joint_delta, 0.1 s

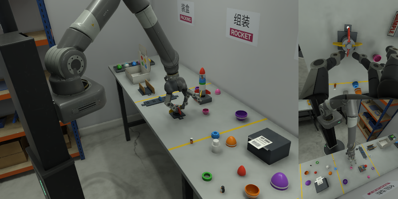R joints -12 49 -17 112 33 20 -23, 579 -38 64, 12 -4 -99, 95 -28 12, 22, tips 0 -23 176, 30 113 166, 0 22 178, -30 113 166. Torso joints 870. Camera -237 -929 742, 51 73 -46, 78 -61 -10

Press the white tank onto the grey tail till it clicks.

R481455470523485525516531t500483500i500510493m500515500r500510493
